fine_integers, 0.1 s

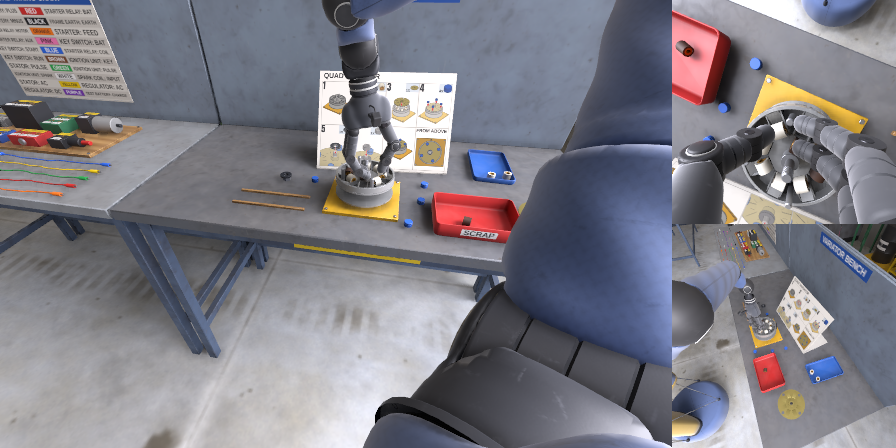R 542 -584 123, -15 -10 -98, 56 81 -17, 20, tips 0 -22 177, 15 20 178, -15 21 178. Base. Head -43 39. Camera 117 -65 483, 57 -53 -63, -68 -73 0
54214,-58442,12318,-9004,-28845,2182,2003,0,-2184,17653,1517,2033,17793,-1517,2107,17789,0,0,0,-7481,6775

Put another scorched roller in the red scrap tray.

55128,-58483,12526,-8863,-29527,1202,2026,0,-2208,17660,1517,2019,17763,-1517,2102,17800,-1,-3,-7,-7475,6775
